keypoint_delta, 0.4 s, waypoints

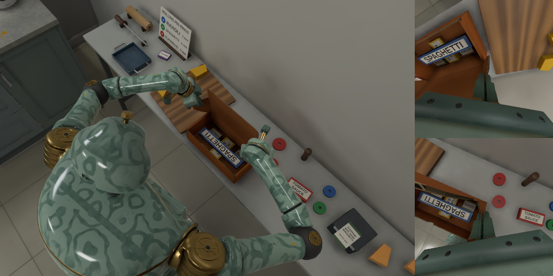R 181 1047 490, 17 90 41, 98 -9 -20, 2. L -36 1047 721, 42 90 15, -14 -9 99, 2. Base. Camera 1227, -1 88 47, 100 1 0

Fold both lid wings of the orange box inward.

R471508500534492505522494497 L499508471498494523507492534 B500500500
